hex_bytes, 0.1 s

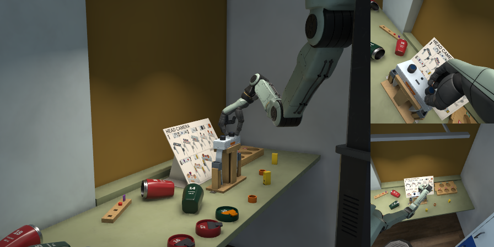R 216 304 1664, 0 100 1, -97 0 23, 28, tips 19 32 149, 30 80 149, 8 80 150, -13 48 79. Base. Camera 1327, 0 16 99, 100 1 0

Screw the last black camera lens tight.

800800800815804666C0380080080080280E7F5800800800800800800800800800
